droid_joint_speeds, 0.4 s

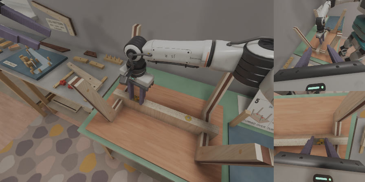R joints 87 7 -99 73 -90 81 -79, 497 1 125, 0 0 -100, 58 81 0, 45. L joints 106 61 -95 66 -32 91 -77, 513 287 411, 3 -82 -57, -100 -3 0, 66. Torso joints 390. Base. Head 0 50. Camera 147 0 595, 65 0 -76, 0 -100 0

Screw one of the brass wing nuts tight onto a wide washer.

[-0.01, 0.14, 0.02, -0.16, 0.02, 0.00, -1.03, 0.64, 0.00, 0.01, 0.00, 0.01, 0.00, 0.00, 0.01, 0.49, 0.000, 0.000, 0.000, 0.000, 0.00, 0.00]
